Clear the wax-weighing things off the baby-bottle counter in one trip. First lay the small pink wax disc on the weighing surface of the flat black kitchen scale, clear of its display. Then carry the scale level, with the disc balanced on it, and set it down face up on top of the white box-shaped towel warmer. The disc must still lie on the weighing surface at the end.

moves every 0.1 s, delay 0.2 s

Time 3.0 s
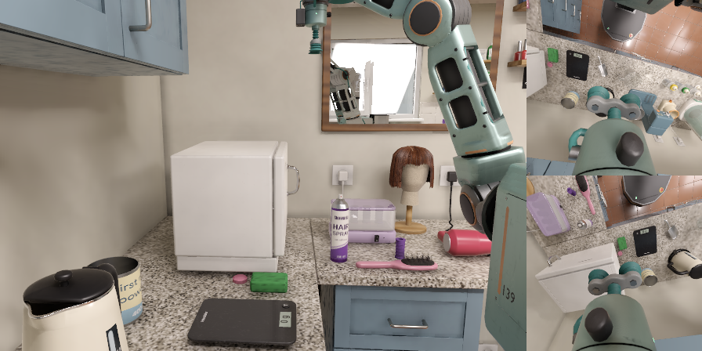C510 R530467495500600500492499400040e579460442 L523467378501600499492499400040e571460323

hold
R497504498
R493510496
R486520492
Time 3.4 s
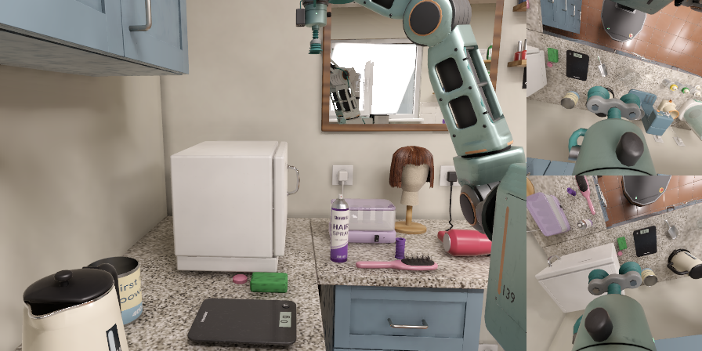C510 R530467495500600500492500400040e579460442 L523467378501600499492499400040e571460323

R480530488
R476539486
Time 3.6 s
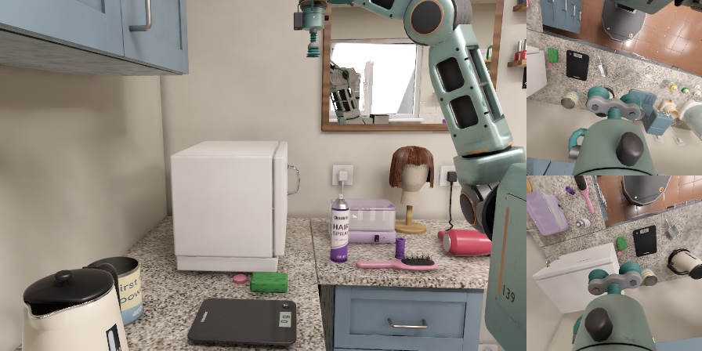C510 R528470494500600499492499400040e579460441 L523467378501600499492499400040e571460323

R473544485501500500500 L500500499
R473546486
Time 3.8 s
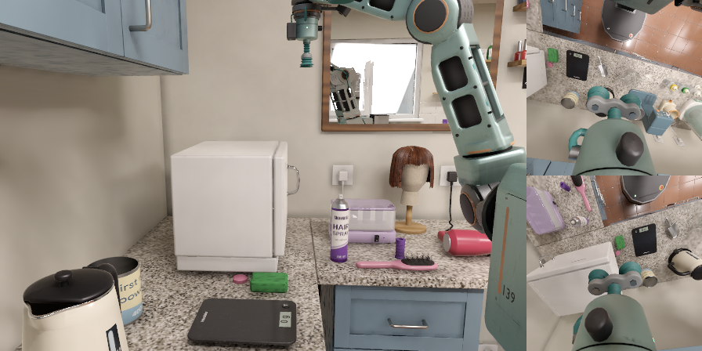C510 R523477491500600500492500400040e579459439 L523467378501600499492499400040e571460323

R473547487501500500500
R474548488502500501500
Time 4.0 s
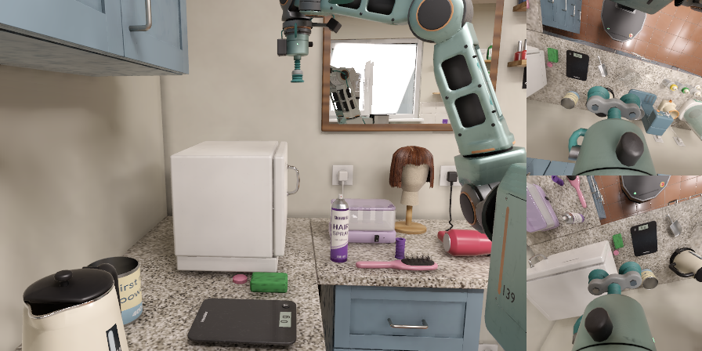C510 R517487488500600500492500400040e579459438 L523467378501600499492499400040e571460323

R475550489502500501500
R477550491502500500500
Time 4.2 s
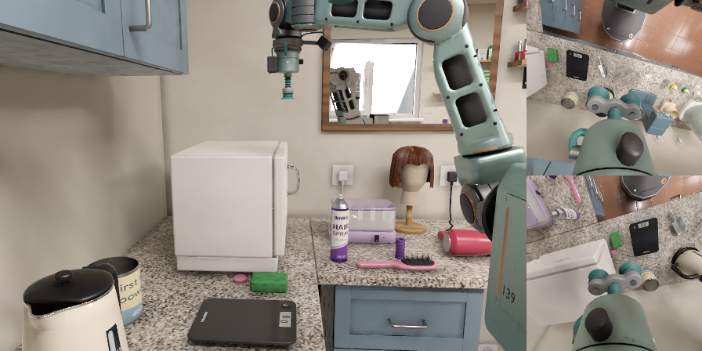C510 R513495486500600501492501400040e579459440 L523467378501600499492499400040e571460323

R479551493502500500500
R480552495
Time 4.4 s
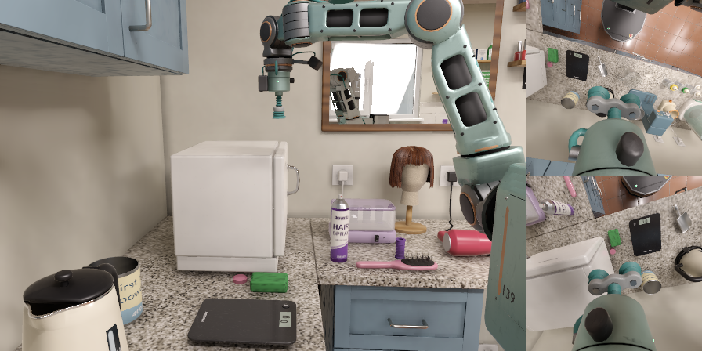C510 R507508484500600503492503400040e578460442 L523467378501600499492499400040e571460323

R482553497502501501500e486512523
R484554499
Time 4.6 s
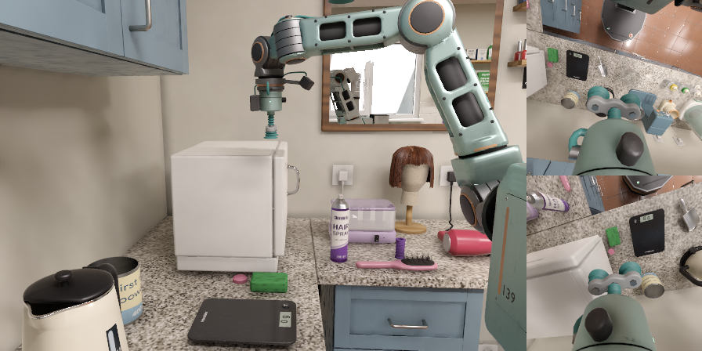C510 R502519482501600505492505400040e575462446 L523467378501600499492500400040e571460323

R486554501502500500500
R487554503502500500500
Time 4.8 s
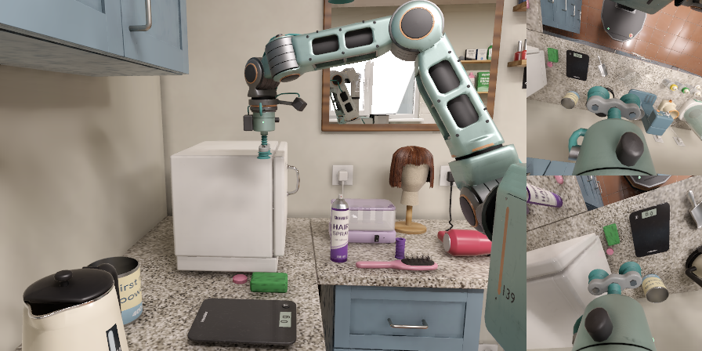C510 R498531482501600506491506401040e572464450 L523467378501600499492500400040e571460323

R487554504502500500500
R488554505502500501500
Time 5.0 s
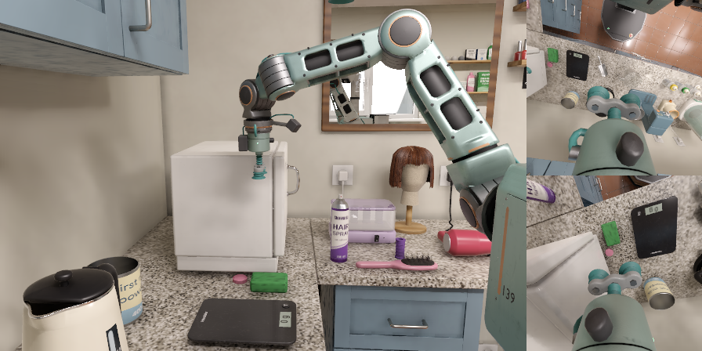C510 R496539482501600507491507401040e568468454 L523467378501600499492499400040e571460323

R489555506
R490555507501500500500
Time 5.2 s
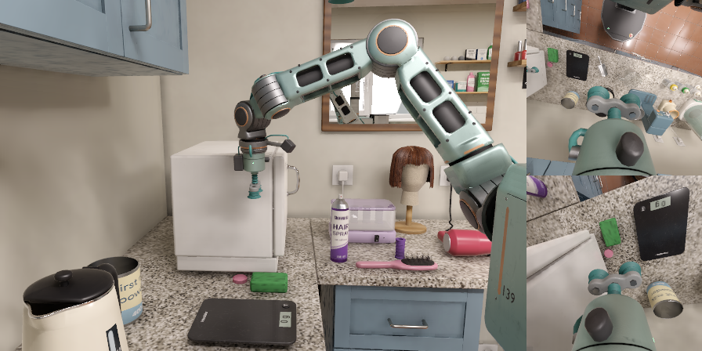C510 R492554483502600509491509401040e563471458 L523467378501600499492499400040e571460323

R489554508501500500500
R488554509
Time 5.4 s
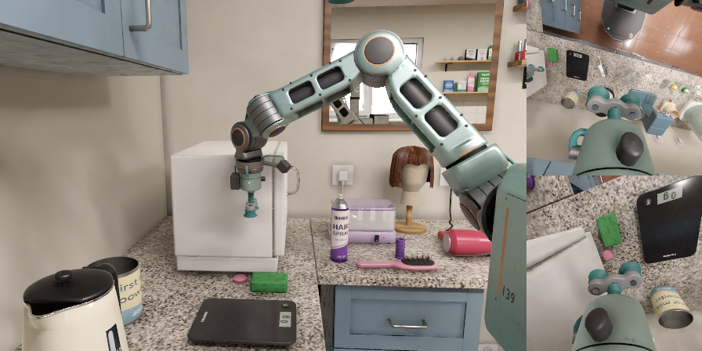C510 R491562484501600510491510401040e558476461 L523467378501600499492500400040e571460323

R489554510
R490551511
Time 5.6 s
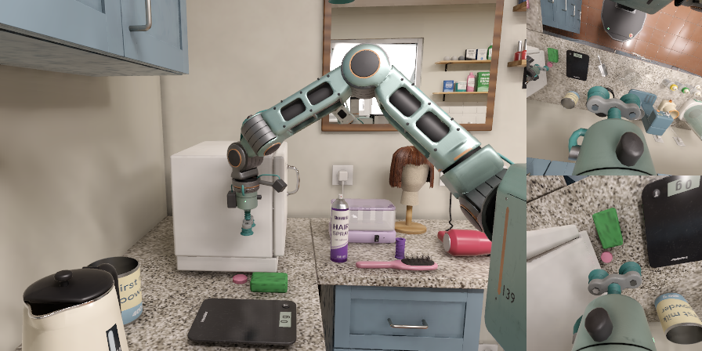C510 R488574486502599510491510401040e553482463 L523467378501600499492499400040e571460323

R491546511
R493537509
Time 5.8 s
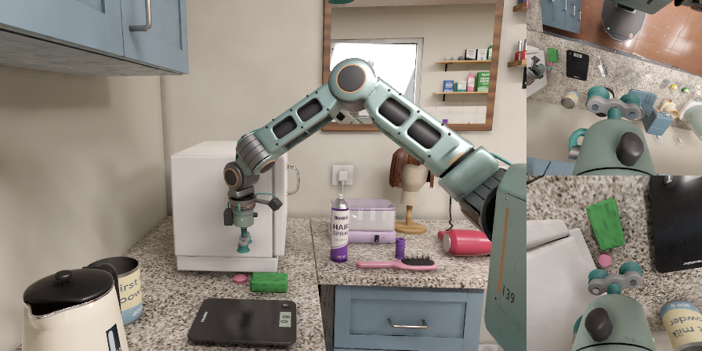C510 R485589488502599510491510401040e547489466 L523467378501600499492500400040e571460323

R495525506
R497514503
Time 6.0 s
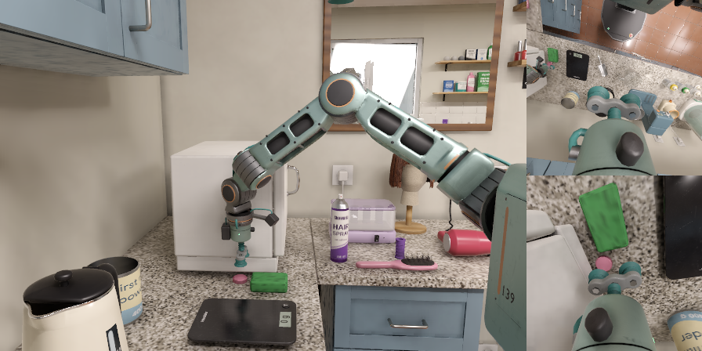C510 R483598491502599510491510401040e542496468 L523467378501600499492499400040e571460323

hold
R500500500
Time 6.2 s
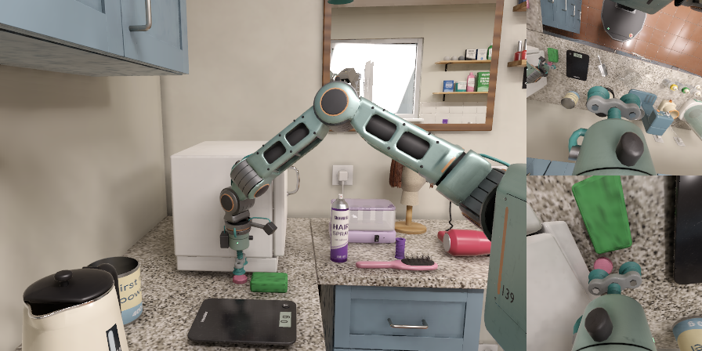C510 R482602492502599510491510401040e540500469 L523467378501600499492499400040e571460323

hold
hold
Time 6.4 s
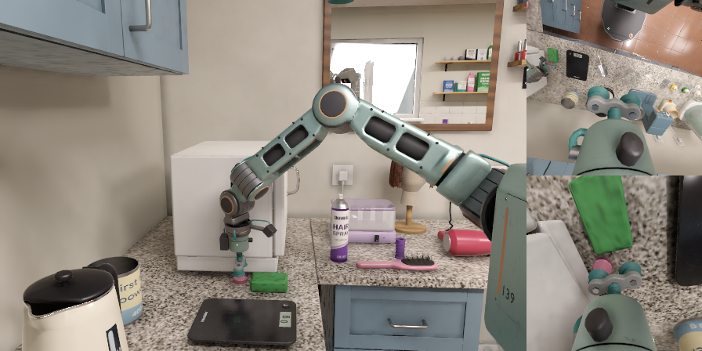C510 R482603492501599510491510401040e539501469 L523467378501600499492499400040e571460323

R499503501
R498508502500500500460
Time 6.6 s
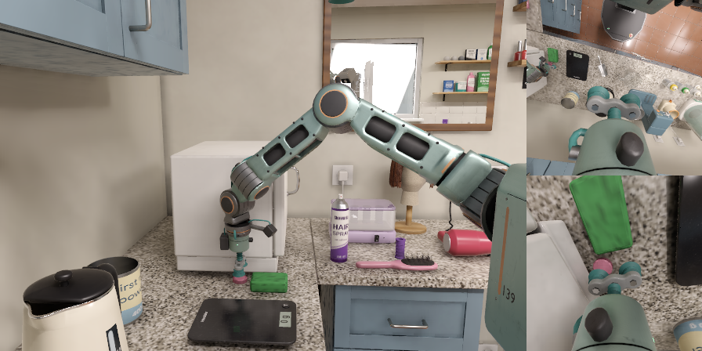C510 R482603492501599510491510401040e539501469 L523467378501600499492499400040e571460323

R498514503
R497518504
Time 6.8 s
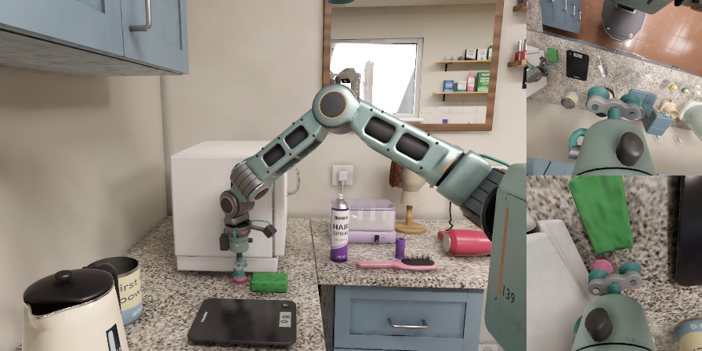C510 R482604492501599510491510401040e539502469 L523467378501600499492499400040e571460323

R498518504
R498514503
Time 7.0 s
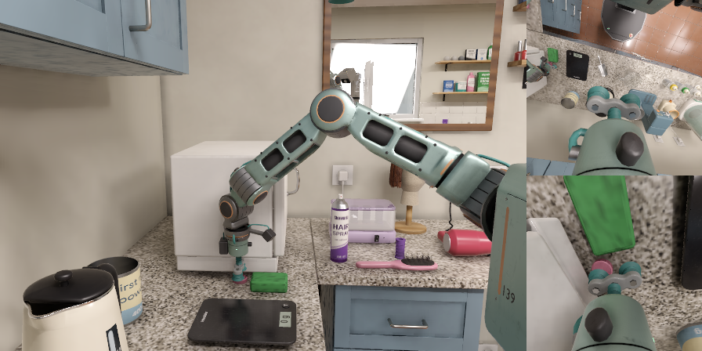C510 R481608493501599510491510401000e538504469 L523467378501600499492499400040e571460323

R500510501
R500507500
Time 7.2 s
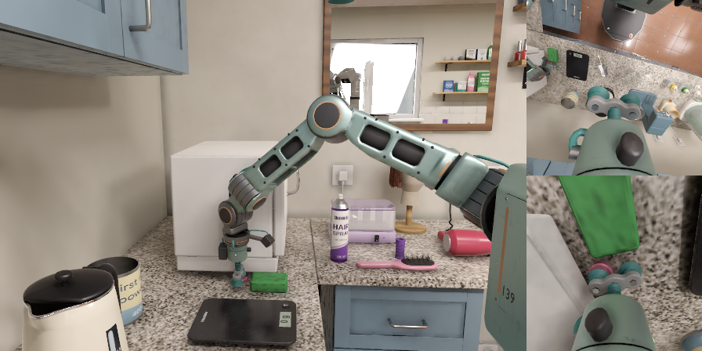C510 R481611493501599510491510401000e537507470 L523467378501600499492499400040e571460323

R500506499
R500506499499500500500
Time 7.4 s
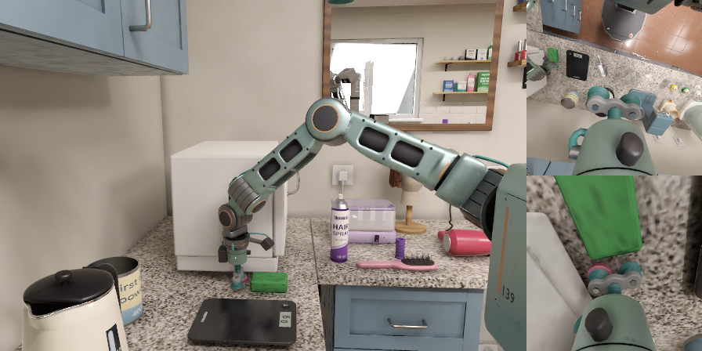C510 R480613494501599511491511401000e536508470 L523467378501600499492499400040e571460323

hold
hold
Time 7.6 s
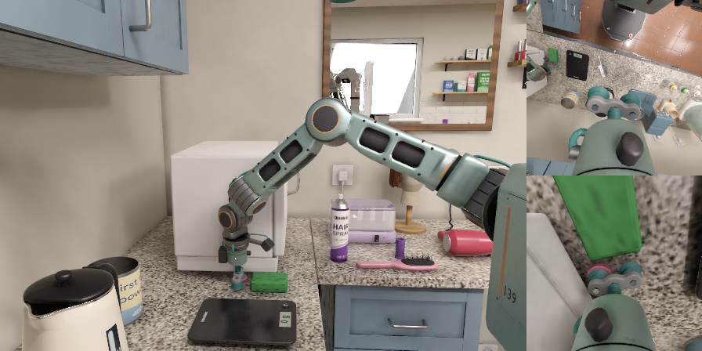C510 R480613494501599513491513401000e535509469 L524466378500600500492500400040e571460323

R500504500
R500496500
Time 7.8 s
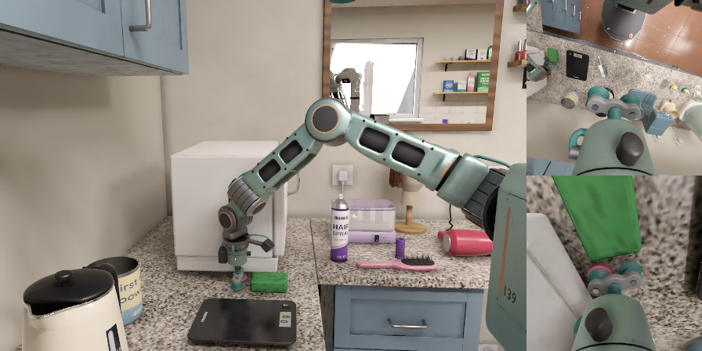C510 R480613494501599514491514401000e535509469 L523467378500600500492500400040e571460323

R500486499
R500471496496500500500
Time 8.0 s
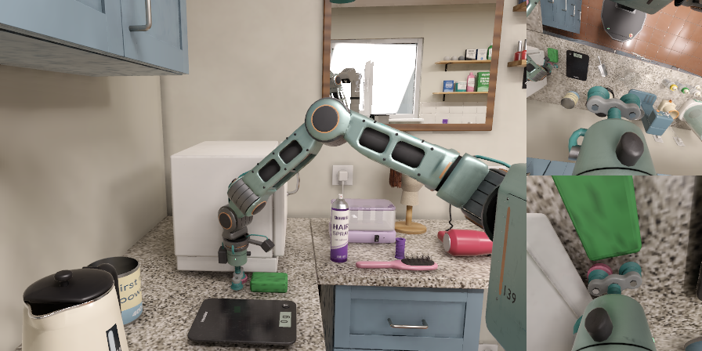C510 R480613494501599514491514401000e535509469 L523467378501600500492500400040e571460323

R501459489e515475501
R501460475495500500500
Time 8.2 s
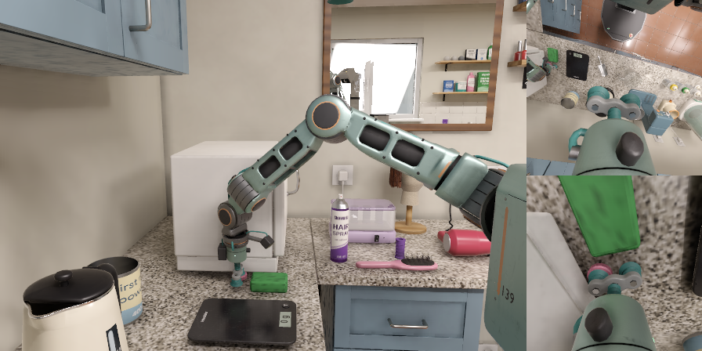C510 R480609494501599513491513401000e536507468 L523467378501600499492499400040e571460323

R501469460494500500500
R500483450494500500500
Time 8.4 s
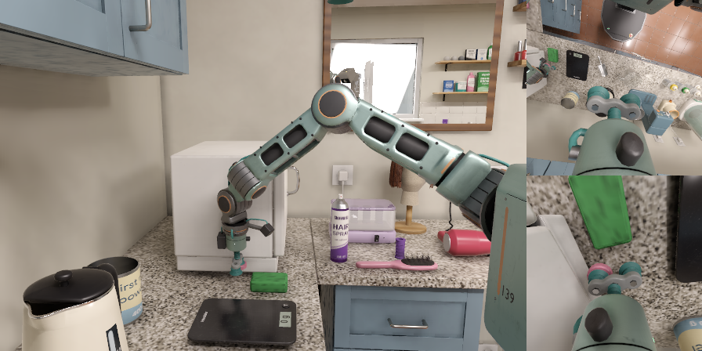C510 R480600491501599513491513401000e539501468 L523467378501600499492499400040e571460323

R500494445494500500500
R501500443493500500500
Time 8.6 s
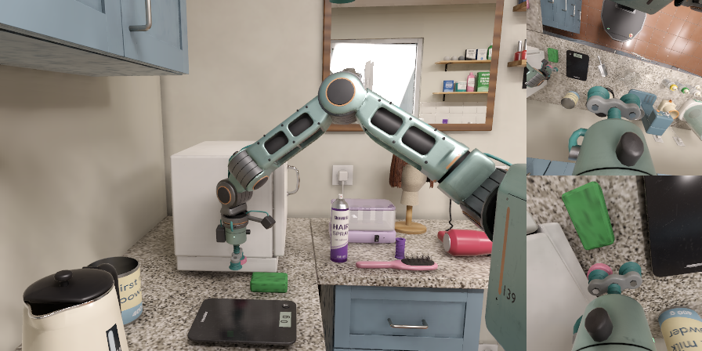C510 R481594481500599511491511401000e541496465 L523466378501600499492499400040e571460323

R501500443493500500500
R501501443493500500500
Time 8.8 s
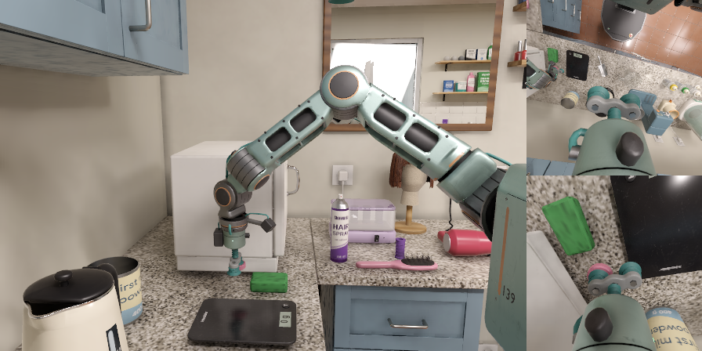C510 R481594472500600509491509401000e541493462 L523467378501600499492499400040e571460323

R501504444493500501500
R501512452
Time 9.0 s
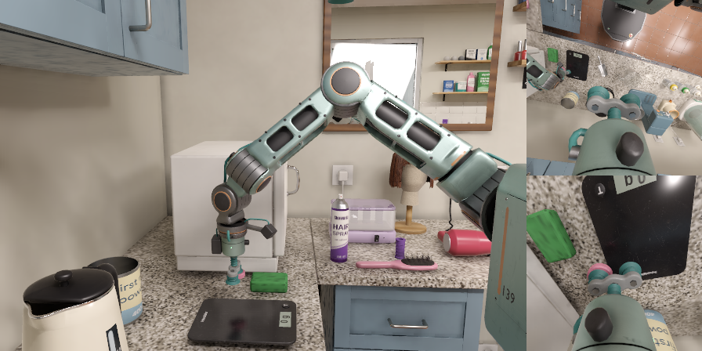C510 R481594457501600506491506401000e541492458 L523467378501600499492499400040e571460323

R501520462495500500500
R501522477
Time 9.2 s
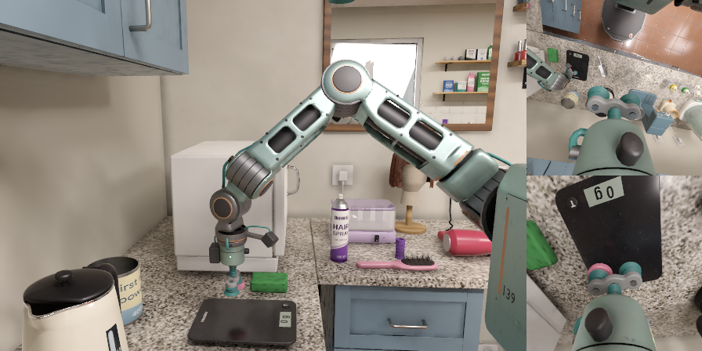C510 R481595448500600504491504400000e539491454 L523467378501600499492499400040e571460323

R500518491
R500511498
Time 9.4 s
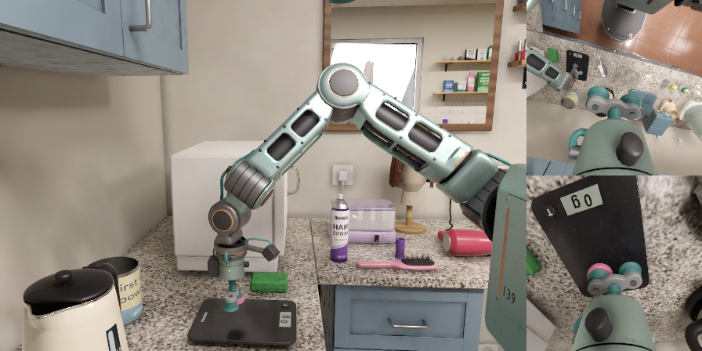C510 R482600438501600503491503400000e537493451 L523467378501600499492499400040e571460323

hold
R501500500496500501500
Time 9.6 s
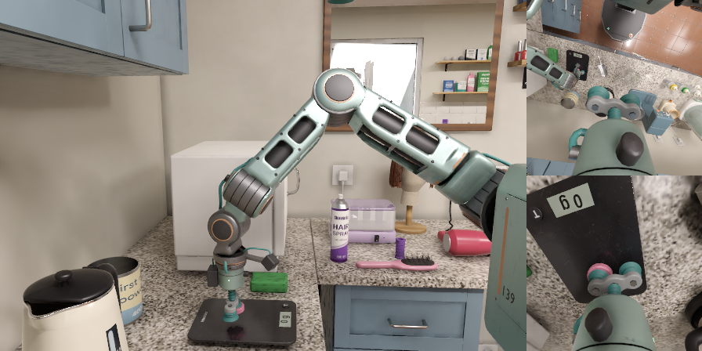C510 R482603437501600503491503400000e535495450 L523467378501600499492499400040e571460323

hold
R500500500495500500500
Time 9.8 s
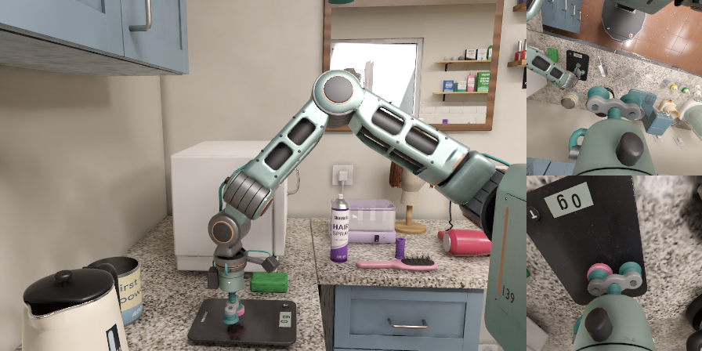C510 R482604437500600503491503400000e534496450 L523467378501600499492499400040e571460323

hold
hold
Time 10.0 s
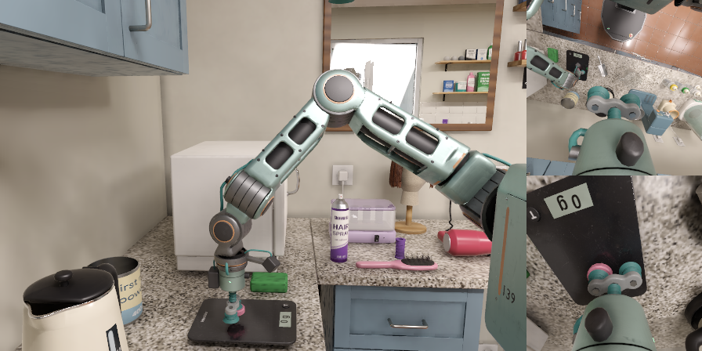C510 R482604437500600502491502400000e535496451 L523467378501600499492500400040e571460323

R499504499
R499508498497499501500
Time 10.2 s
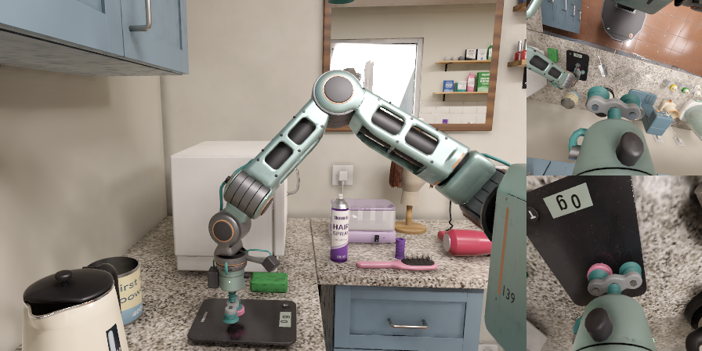C510 R482604437500600501491501400000e535496452 L523467378501600499492499400040e571460323

R499509498
R499509499
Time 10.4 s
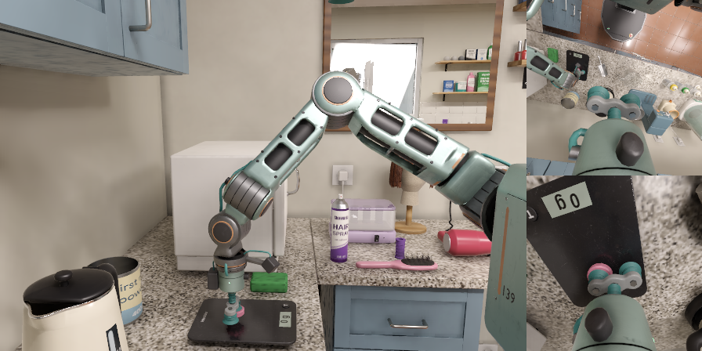C510 R482605437500600501491501400000e534497452 L523467378501600499492499400040e571460323

R499507499496500500500
R500505500
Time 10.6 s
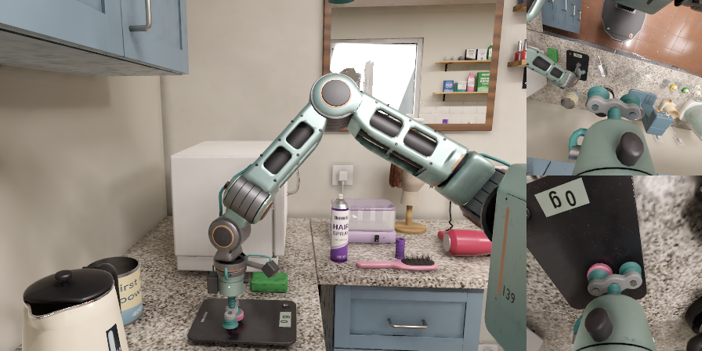C510 R481607437500600501492501400000e534498452 L523467378501600499492500400040e571460323

R500502500
hold
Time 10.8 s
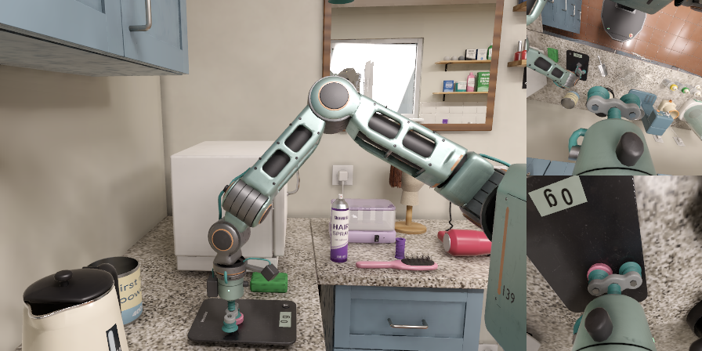C510 R481608436500600500492500400000e533499452 L523467378501600499492499400040e571460323

hold
R500502500500500500530
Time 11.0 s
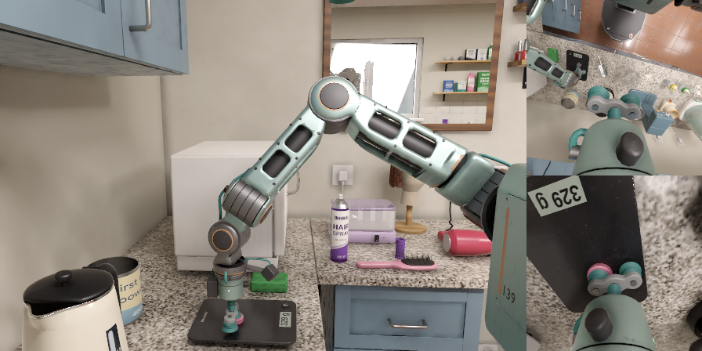C510 R481608436500600500492500400000e533499452 L523467378501600499492499400040e571460323

hold
hold
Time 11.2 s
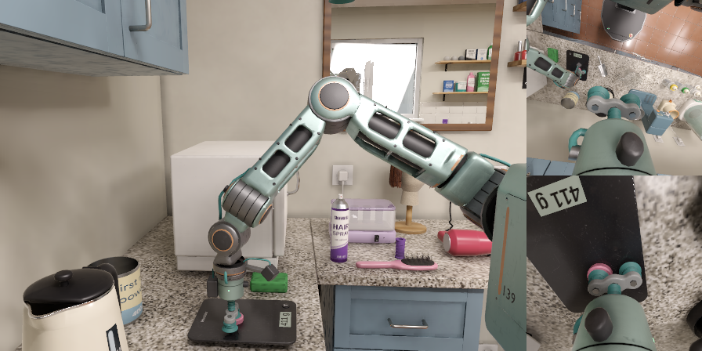C510 R481608436500600501492501400000e533499452 L523467378501600499492499400040e571460323

hold
hold
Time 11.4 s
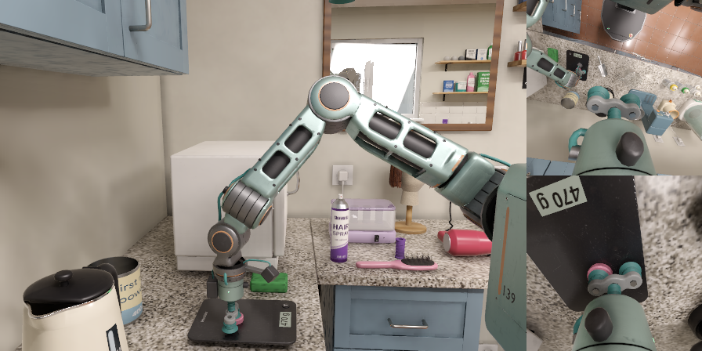C510 R481608436500600503492503400040e532499450 L523467378501600499492500400040e571460323

hold
R500499500
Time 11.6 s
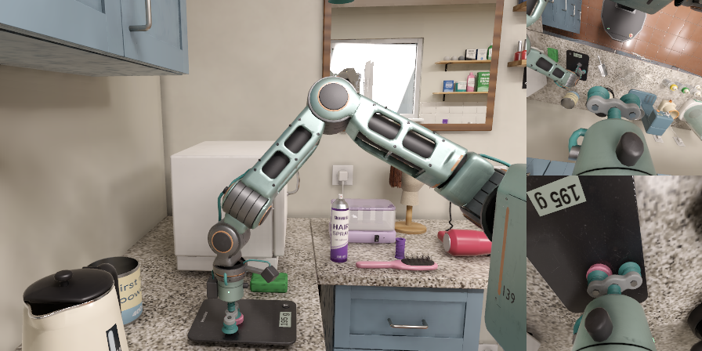C510 R481609436500600501492501400040e532500451 L523467378501600499492500400040e571460323

R501494500
R503489501
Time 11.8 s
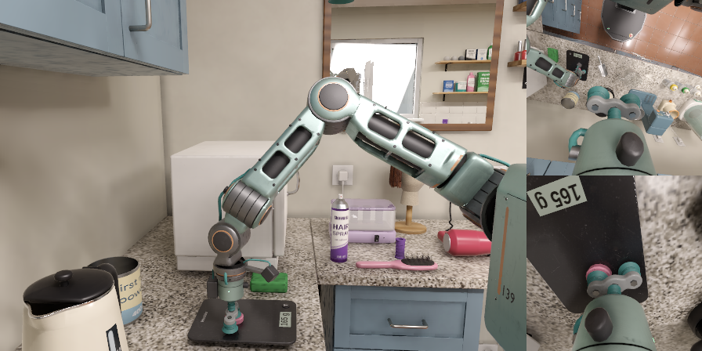C510 R481609437500600500492500400040e533500451 L523467378501600499492499400040e571460323

R510489504
R519492508
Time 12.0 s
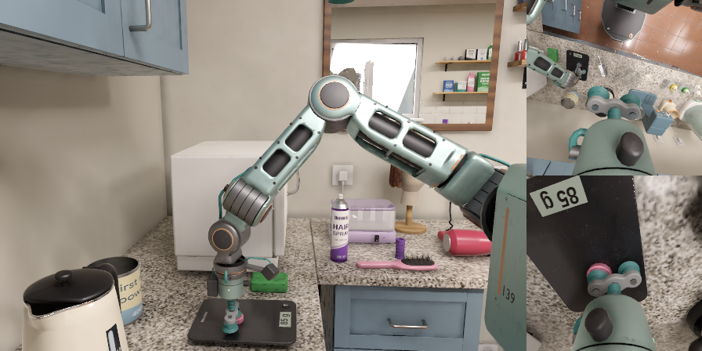C510 R481608437500600500492500400040e533499452 L523467378501600499492499400040e571460323

R524496510e512491517
R524500510
